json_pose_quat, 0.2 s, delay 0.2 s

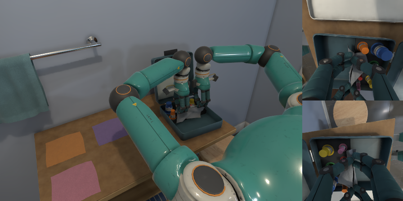R 475 -165 79, -2 -1 -100, -99 17 2, 0, tips 0 -6 143, 12 7 145, -12 6 145. L 495 -62 81, -1 0 -100, 98 -18 -1, 0, tips 0 5 143, 12 -8 145, -12 -8 145. Camera -40 427 593, 71 -45 -54, -56 -83 -5
{"right": {"position": [0.475, -0.165, 0.079], "rotation": [0.009, 0.645, -0.764, -0.003], "gripper": 0.000, "thumb": [0.000, -0.006, 0.143], "index": [0.012, 0.007, 0.145], "middle": [-0.012, 0.006, 0.145]}, "left": {"position": [0.495, -0.062, 0.081], "rotation": [0.002, -0.768, -0.641, 0.003], "gripper": 0.000, "thumb": [0.000, 0.005, 0.143], "index": [0.012, -0.008, 0.145], "middle": [-0.012, -0.008, 0.145]}}

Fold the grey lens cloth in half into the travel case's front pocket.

{"right": {"position": [0.459, -0.162, 0.072], "thumb": [0.000, -0.004, 0.142], "index": [0.012, 0.004, 0.144], "middle": [-0.012, 0.004, 0.145]}, "left": {"position": [0.480, -0.058, 0.072], "rotation": [0.004, -0.768, -0.641, 0.003], "thumb": [0.000, 0.003, 0.142], "index": [0.012, -0.006, 0.144], "middle": [-0.012, -0.006, 0.144]}}
